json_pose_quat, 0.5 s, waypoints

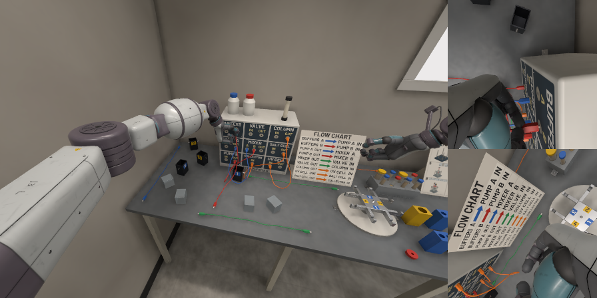R 666 -614 1144, 39 88 -27, 21 -36 -91, 7, tips 24 39 133, 26 78 136, 8 55 93. L 933 -133 1067, 23 -90 -37, 3 -37 93, 0, tips 20 -49 132, 27 -67 136, 9 -54 86. Base. Camera 148 -5 1537, 82 -6 -57, -7 -100 0
{"right": {"position": [0.666, -0.614, 1.144], "rotation": [0.563, -0.796, 0.028, -0.223], "gripper": 0.007, "thumb": [0.024, 0.039, 0.133], "index": [0.026, 0.078, 0.136], "middle": [0.008, 0.055, 0.093]}, "left": {"position": [0.933, -0.133, 1.067], "rotation": [0.556, 0.823, 0.076, 0.087], "gripper": 0.000, "thumb": [0.020, -0.049, 0.132], "index": [0.027, -0.067, 0.136], "middle": [0.009, -0.054, 0.086]}, "base": [0.000, 0.000, 0.000]}

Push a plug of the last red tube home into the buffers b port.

{"right": {"position": [0.669, -0.616, 1.143], "rotation": [0.562, -0.796, 0.028, -0.222], "thumb": [0.024, 0.038, 0.133], "middle": [0.008, 0.054, 0.093]}, "left": {"position": [0.945, -0.136, 1.067], "rotation": [0.554, 0.823, 0.079, 0.096], "gripper": 0.001, "thumb": [0.025, -0.059, 0.127], "index": [0.030, -0.054, 0.129]}}
